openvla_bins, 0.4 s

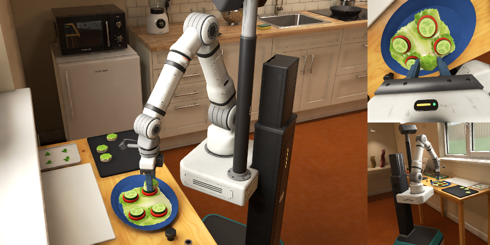R -113 209 1339, 1 88 47, 10 -47 88, 43. Base. Camera 870, -1 -89 -45

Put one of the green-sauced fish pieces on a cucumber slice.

147 156 96 127 128 128 96 128 128 128
